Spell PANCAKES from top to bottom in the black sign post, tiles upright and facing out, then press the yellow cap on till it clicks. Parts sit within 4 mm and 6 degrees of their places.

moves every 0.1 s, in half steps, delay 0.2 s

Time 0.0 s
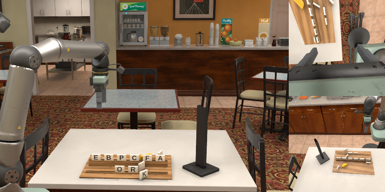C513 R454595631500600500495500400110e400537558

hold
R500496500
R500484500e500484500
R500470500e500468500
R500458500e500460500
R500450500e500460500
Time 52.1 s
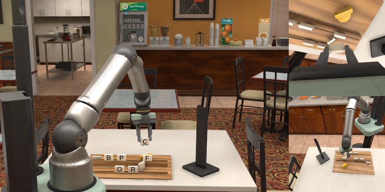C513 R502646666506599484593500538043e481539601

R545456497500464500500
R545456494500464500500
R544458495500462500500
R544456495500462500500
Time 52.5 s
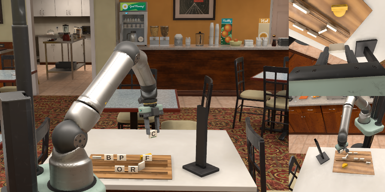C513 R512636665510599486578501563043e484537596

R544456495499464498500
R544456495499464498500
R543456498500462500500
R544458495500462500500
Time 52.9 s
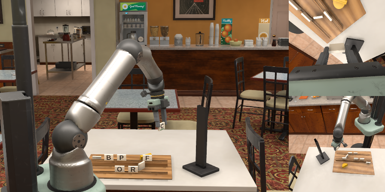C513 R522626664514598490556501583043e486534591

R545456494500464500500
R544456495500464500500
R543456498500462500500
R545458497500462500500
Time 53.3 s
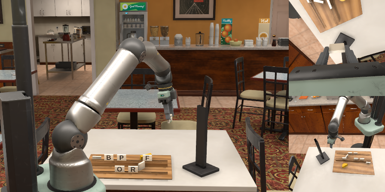C513 R532616663516598494530501595043e490533586

R544458495500462500500
R544458495502464499500
R542456496502464499500
R542456496500462500500
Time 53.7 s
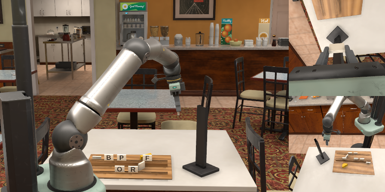C513 R542606662518598499501500600043e493533582

R543458498500462500500
R545460497500464500500
R546470496500464500500
R550480494500462500500
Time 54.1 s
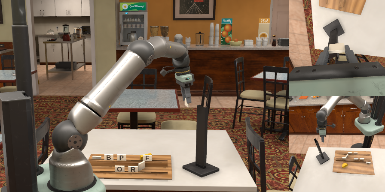C513 R553596661517598505469500595043e497536580

R554494494500464500500
R553500495500466500500
R539504496500476500500
R526502497500486500500
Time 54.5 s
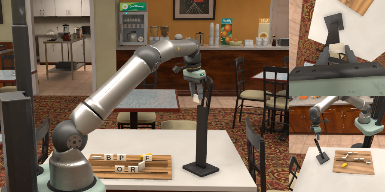C513 R563594660515599509447500585043e503542581

R511500498500492500500
R503500501
hold
hold
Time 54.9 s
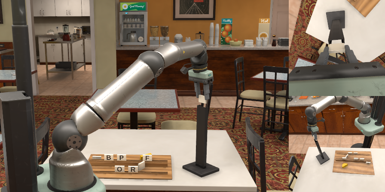C513 R566594660514599510441500581043e505545581

R500504500
R500510500
R500518500
R500522500
R500522500
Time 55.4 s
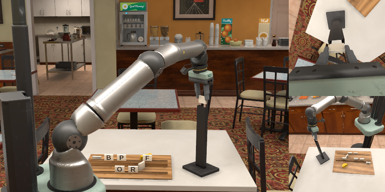C513 R566596660514599510441500581043e505545581

R500522500
R500516500
R500510500
hold
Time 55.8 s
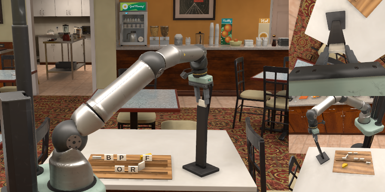C513 R566601660514599510441500581043e506545580

R500502500
hold
hold
R500500500500498500515
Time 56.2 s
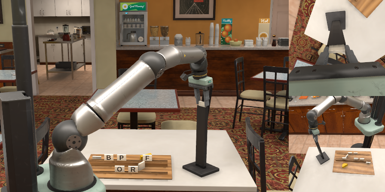C513 R566602660514599510441500581043e506545580

hold
hold
hold
hold
hold
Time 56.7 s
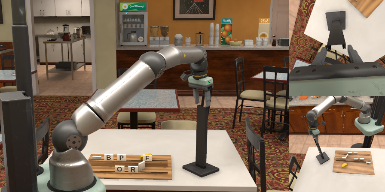C513 R566602660514599510440500580058e506545580

R491496501500500500485
R477492500500500500469
R451490499497498502500
R430496499494496506500e484472484
R421522500491494508500
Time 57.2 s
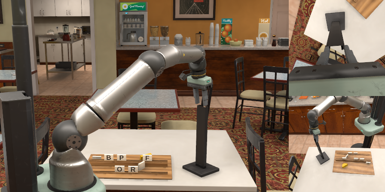C513 R562601660514599510440500580027e504542578

R422550497490492510500
R421568500489492513500
R425578498486492512500
R426582497486490512500
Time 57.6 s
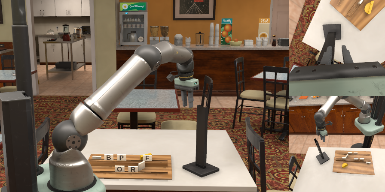C513 R545608659507600503436502577027e502539577

R426582497488490511500
R426580497488492511500
R427580498489490513500
R426582497489490513500
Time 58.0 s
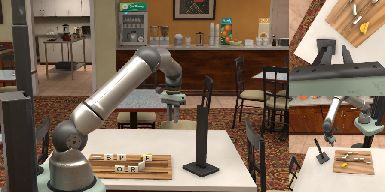C513 R528626659498600494431503572027e502542581

R426580497486492512500
R427580498486492512500
R429580497488490511500
R435580496490490510500
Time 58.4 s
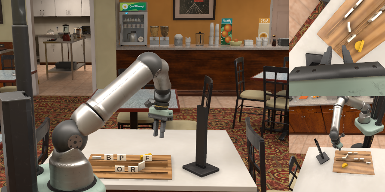C513 R512644659489598484425503567027e504550588

R441578497490492510500
R460564498492494509500
R478546499495496507500
R492524498498498504500
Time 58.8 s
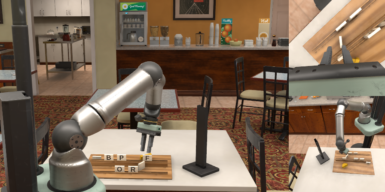C513 R498662658482595475421501561027e505560596

hold
hold
hold
hold
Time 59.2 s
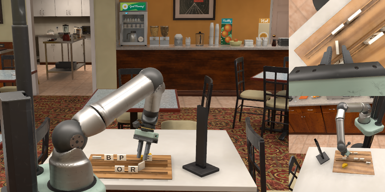C513 R496666658480594473420501560027e505562598

R500508500
R497518499498500501500
R497528499
R499534498
R499528498
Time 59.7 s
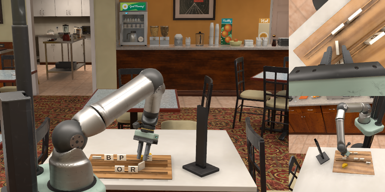C513 R496669658480594472420501560027e505565599

R499518498
hold
R500504500
R500500500501500502473
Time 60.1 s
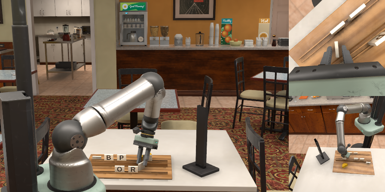C513 R496674657480594472420501560027e506567600

R500500500
hold
hold
hold
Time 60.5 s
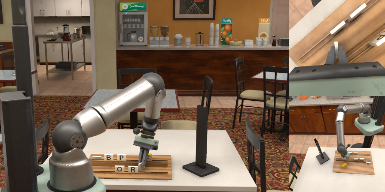C513 R496675657479594472420500560008e506568599

hold
R500490500
R500478500
R503460501500502500500
R509446499500508500500
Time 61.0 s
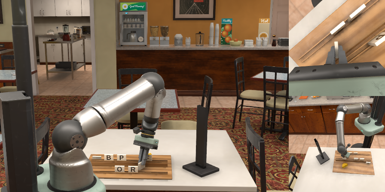C513 R496672657479594472420500560008e506566599

R521440497500518500500
R532440495500528500500
R536440498498532501500
R537440497498534501500
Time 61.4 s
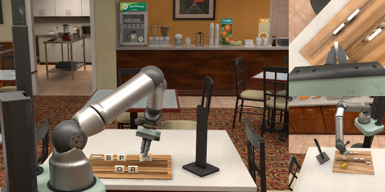C513 R500660657476594476429500570008e506558593

R539442496500536500500
R540442497500536500500
R540440497500536500500
R540442497500536500500
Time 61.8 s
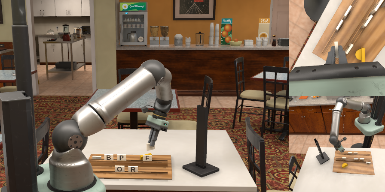C513 R509646656470594483450500587008e507552587

R542440496500536500500
R540442497500534500500
R542442496500534500500
R542442496500536500500
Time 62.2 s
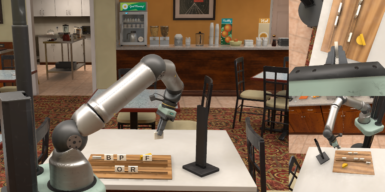C513 R518633655467594492476500597008e506547581

R540442497500536500500
R540442497500536500500
R542442496500536500500
R542442496500536500500
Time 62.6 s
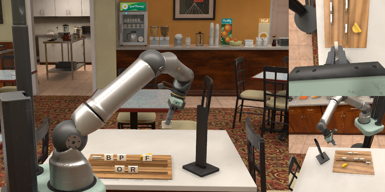C513 R527620655466594502504500600008e505542576

R542440496500534500500
R542442496500534500500
R543442498500536500500
R543442498500536500500
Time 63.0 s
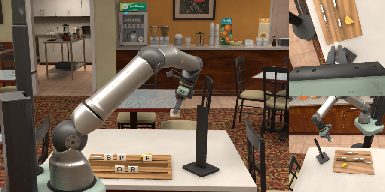C513 R537606654468594511531500595008e504540574

R547450501500536500500
R550460506500534500500
R558478517500534500500
R564492523500536500500
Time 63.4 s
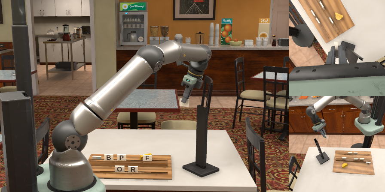C513 R547595654472594519556500583008e504540574

R566502526500534500500
R562504524500532500500
R548504519499524498500
R530502512499514498500
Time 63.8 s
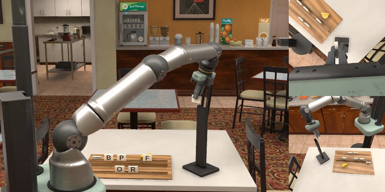C513 R561594659477594526576500565008e509552583

R513500506502508499500
hold
R499498498500500500500
hold
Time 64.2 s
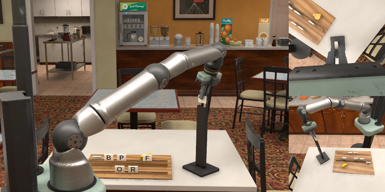C513 R565594660480594528580500559008e510556586

hold
hold
hold
R502504499
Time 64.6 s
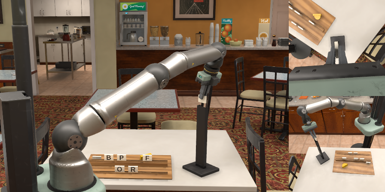C513 R565594661480594527580500560008e510557587

R502510496
R501518495
R501522495
R501522497
R500520500
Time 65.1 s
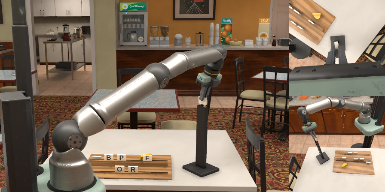C513 R566597660480594527580500560008e510555584

R500516500
R502510499
hold
R500502500
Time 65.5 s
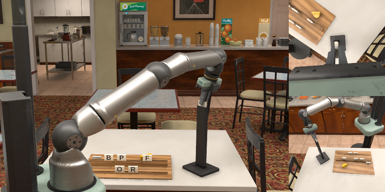C513 R566602660480594527580500560008e511555583

hold
hold
R500500500500502500519
hold
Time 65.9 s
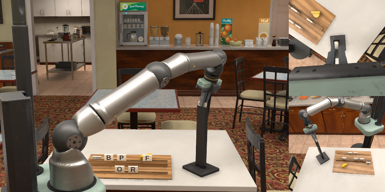C513 R566602660480594527580500560008e511555583

R500500500
hold
hold
hold
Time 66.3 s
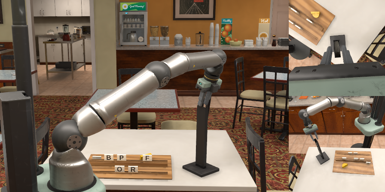C513 R566602660480594528581500559027e511554583

R491496501500500500506
R479492503500500500529
R456486507500502500500
R433484511498506501506
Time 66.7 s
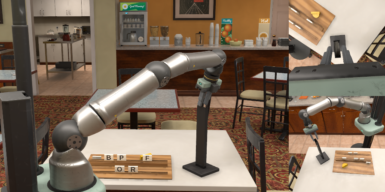C513 R564601660480594528581500559047e510552582

R415490513497510499500
R408502512497514499500
R408518512497516499500
R410534513496514500500
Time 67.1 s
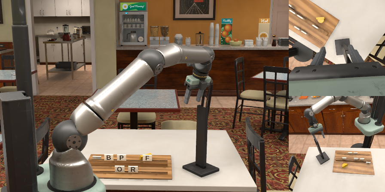C513 R549599662482594527584500554062e500537576

R413544514496514500500e464468493
R413550514496514498500
R414550511496514498500
R413550514496514500500
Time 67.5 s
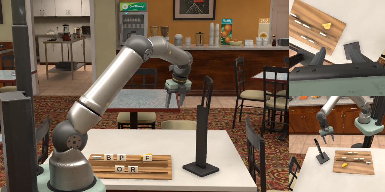C513 R529608665486595527590501544062e491528575

R415552513496514500500
R415552513497514499500
R412550512497514499500
R414550511497516499500
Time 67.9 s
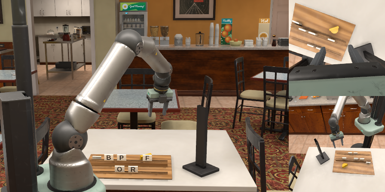C513 R509619668489596525594502533062e483524578

R415550513497516499500
R415552513495514499500
R415552513495514499500
R415552513497514499500
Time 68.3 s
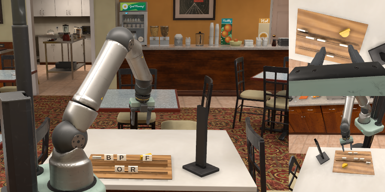C513 R490631671493597524598502522062e475524585

R414550511497514499500
R414552511497514499500
R412552512497514499500
R414552511495514499500
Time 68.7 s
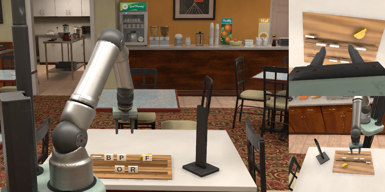C513 R471642674496597522599502511062e465526595

R415550513495516499500
R416550512497514499500
R427552510497514499500
R442552508497512499500
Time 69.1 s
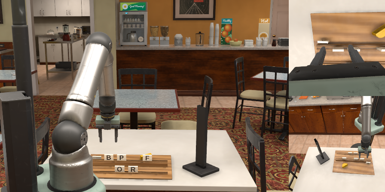C513 R449656677499598519600501498062e452531606

R465544504497508499500
R487530501500506500500
R496514500
hold
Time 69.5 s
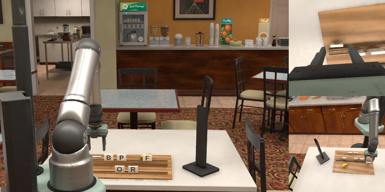C513 R441664679501599517600500491062e444536612

hold
hold
R503508501
R504518502
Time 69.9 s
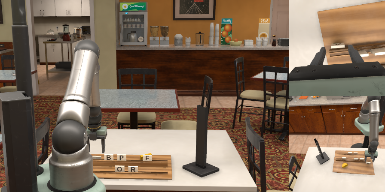C513 R440666678501598517600501490062e444537613

R503530505499500498500
R502536503
R501532502
R502520499
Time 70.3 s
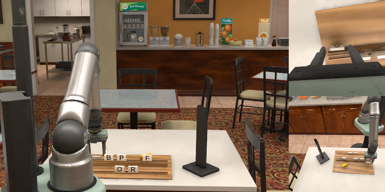C513 R441672679502599517600500490062e443541616

R500510500
hold
hold
R500500500500500500470
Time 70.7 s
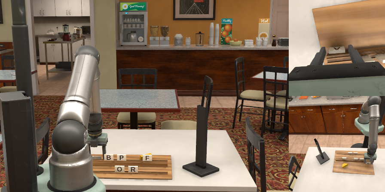C513 R441675679502599517600500490062e443543618

hold
hold
hold
hold
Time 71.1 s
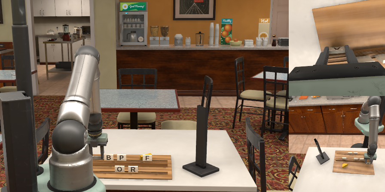C513 R441675679502599517600500490043e443543618

hold
R502488499
R502476499
R511458498500502500500
R524446498500504500500
R549440492500510500500
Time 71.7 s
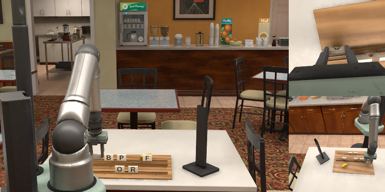C513 R442669679502599517599500490043e444539615

R572440488500514500500
R585442487500516500500
R590442487500518500500
R592442488500518500500
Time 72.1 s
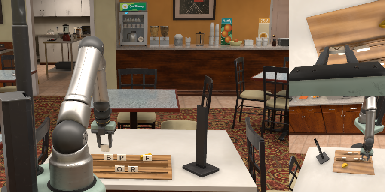C513 R457656677504598517598500480043e451531606

R592442488500518500500
R592444488498518501500
R591444486498518501500
R592442488500518500500
